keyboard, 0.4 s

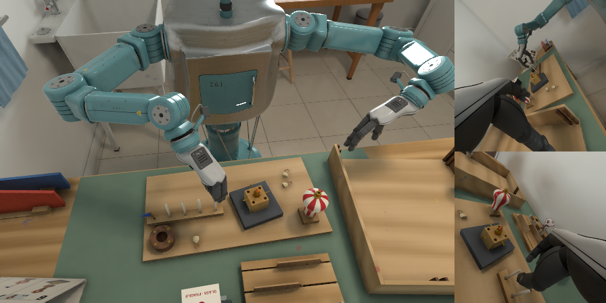R -37 553 346, 4 100 -4, 63 -5 -77, 15, tips 15 26 124, 15 68 126, 7 43 74. L 363 535 496, -23 97 -12, 84 26 47, 96, tips 15 12 123, 21 -106 124, 4 -106 125. Base. Camera 668, -1 76 65, 100 1 0

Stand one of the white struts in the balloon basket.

R> f22 e1 x15 thumb 0 9 -2 index 2 -10 -2 middle 0 0 -1
